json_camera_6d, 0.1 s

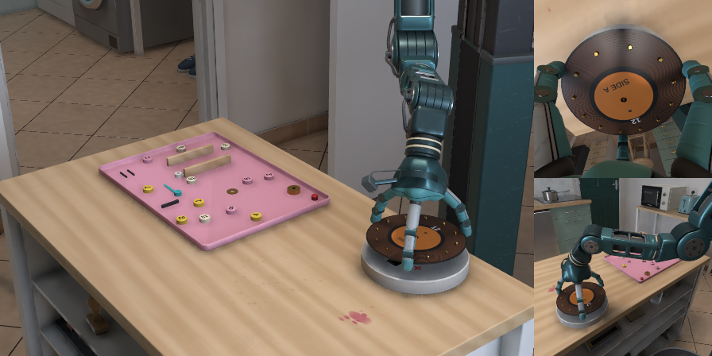R 263 106 1568, 2 89 45, 30 -43 85, 148, tips 0 -90 148, 81 47 147, -81 47 147. Base. Camera 860, -2 -89 -45
{"arm": {"position": [0.263, 0.106, 1.568], "rotation": [-0.953, -0.121, 0.277, 0.302, -0.430, 0.851], "gripper": 0.148, "thumb": [0.000, -0.090, 0.148], "index": [0.081, 0.047, 0.147], "middle": [-0.081, 0.047, 0.147]}, "base": [0.000, 0.000, 0.000]}

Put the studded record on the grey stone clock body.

{"arm": {"position": [0.263, 0.115, 1.571], "rotation": [-0.953, -0.121, 0.277, 0.302, -0.430, 0.851], "gripper": 0.148, "thumb": [0.000, -0.079, 0.152], "index": [0.066, 0.038, 0.153], "middle": [-0.065, 0.036, 0.154]}, "base": [0.000, 0.000, 0.000]}
